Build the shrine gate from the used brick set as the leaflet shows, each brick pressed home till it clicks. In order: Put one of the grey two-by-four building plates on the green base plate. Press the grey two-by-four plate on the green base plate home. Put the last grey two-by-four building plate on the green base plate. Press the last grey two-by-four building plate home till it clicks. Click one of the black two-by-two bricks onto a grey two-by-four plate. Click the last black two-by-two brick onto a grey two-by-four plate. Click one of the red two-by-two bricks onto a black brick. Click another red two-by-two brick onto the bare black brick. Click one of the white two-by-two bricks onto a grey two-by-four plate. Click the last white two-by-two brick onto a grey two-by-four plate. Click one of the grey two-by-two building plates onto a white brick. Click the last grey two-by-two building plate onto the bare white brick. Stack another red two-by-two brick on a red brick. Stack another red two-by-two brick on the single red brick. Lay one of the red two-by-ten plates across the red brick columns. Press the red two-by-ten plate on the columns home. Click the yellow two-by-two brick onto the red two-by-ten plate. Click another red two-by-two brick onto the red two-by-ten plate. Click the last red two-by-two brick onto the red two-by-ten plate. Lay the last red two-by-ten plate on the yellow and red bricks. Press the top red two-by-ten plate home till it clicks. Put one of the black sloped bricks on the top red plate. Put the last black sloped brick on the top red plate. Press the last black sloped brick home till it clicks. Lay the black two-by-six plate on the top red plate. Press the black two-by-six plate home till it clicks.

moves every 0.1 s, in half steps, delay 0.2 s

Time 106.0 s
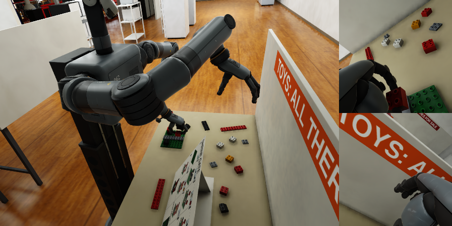C533 R553595412500600500592500461096t517487622i529606623m506607625r482607621e479558348 L496701493500600498400500504015t516475608i526434609m506455563r487458557e496595559

L445504489
L455508491500500502500
L471514494
L484516497
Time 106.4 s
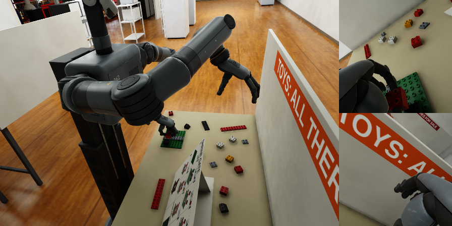C533 R553595412500600500592500461096t517487622i529606623m506607625r482607621e479558348 L483701490500600498400500504015t516475608i526434609m506455563r487458557e491603558

L494510499
L498504500
hold
hold
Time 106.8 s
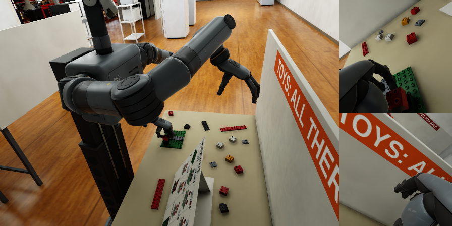C533 R553595412500600500592500461096t517487622i529606623m506607625r482607621e479558348 L480704490499600498400499504015t516475608i526434609m506455563r487458557e489607557

L500506500500498498500
L500512498501496496500
L500514500
L498514500
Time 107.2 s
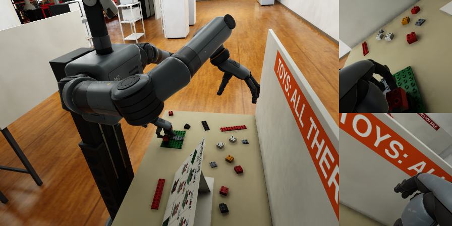C533 R553595412500600500592500461096t517487622i529606623m506607625r482607621e479558348 L480705489500600498400500503015t516475608i526434609m506455563r487458557e489608557

L498514500
L500514502
L500518502
L499520504e504510493
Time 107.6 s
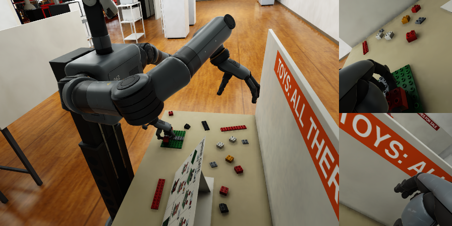C533 R553595412500600500592500461096t517487622i529606623m506607625r482607621e479558348 L480707489501600498400501502015t516475607i526433609m506455563r487458557e488610556

hold
hold
L500508502
L500502500t502489497i499513495r500499500
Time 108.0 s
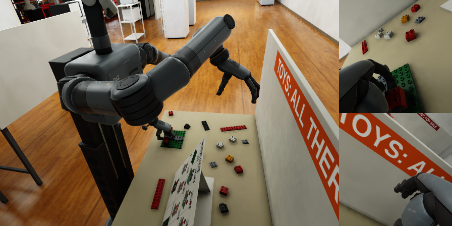C533 R553595412500600500592500461096t517487622i529606623m506607625r482607621e479558348 L480708489501600498400501502015t516475607i526433609m506455563r487458557e489611556

L500500500t501496499i500505499
L500498500t500501500i500499500r500501500
L500498500t500502500r500501500
L500494500t500503499i500498499
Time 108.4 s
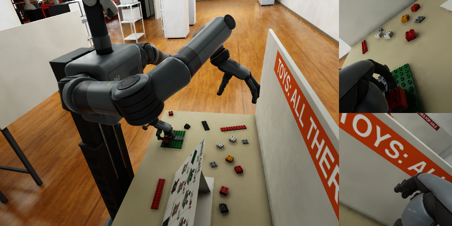C533 R553595412500600500592500461096t517487622i529606623m506607625r482607621e479558348 L480708489501600498400501502015t516475607i526433609m506455563r486457557e489611556

L500482500t500503499i500498499
L502468498t500506501i500493500m500501502r500500502
L517460497500504500500t501505501m500501506r500501505
L536456493500508500500m500502507r500502506
